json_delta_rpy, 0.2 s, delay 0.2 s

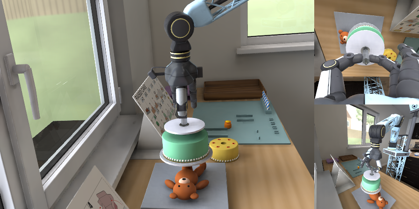R 699 552 1031, 3 -4 -100, 39 -92 4, 11, tips 0 -20 158, 30 94 176, 0 14 160, -30 94 177. Camera 235 1447 1398, 51 -81 -31, -86 -51 -9

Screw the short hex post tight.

{"arm": {"position": {"x": -0.8, "y": 0.0, "z": 0.0}, "rotation": {"roll": 0.1, "pitch": -0.2, "yaw": -19.6}, "grip": 0.00}}
